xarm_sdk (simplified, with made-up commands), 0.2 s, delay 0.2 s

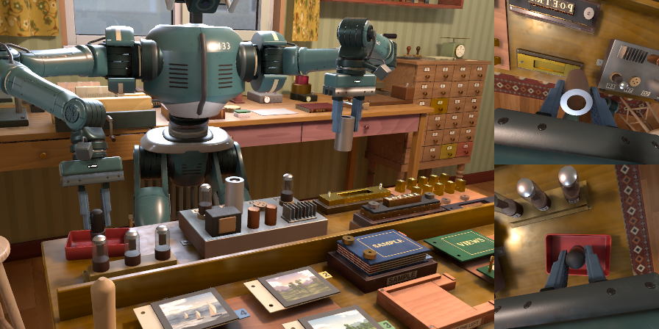R 530 -278 763, 33 6 -94, 18 -98 0, 25. L 454 272 920, 0 0 -100, 17 -99 1, 39. Camera 1402 -241 1142, -92 27 -29, 27 96 4
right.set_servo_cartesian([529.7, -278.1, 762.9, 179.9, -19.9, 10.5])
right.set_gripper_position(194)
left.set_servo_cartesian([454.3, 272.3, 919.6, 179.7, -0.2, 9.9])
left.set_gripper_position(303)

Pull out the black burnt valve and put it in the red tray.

right.set_servo_cartesian([529.3, -278.2, 750.8, 179.8, -19.9, 10.5])
right.set_gripper_position(132)
left.set_servo_cartesian([454.3, 272.3, 919.7, 179.7, -0.2, 9.9])
left.set_gripper_position(236)
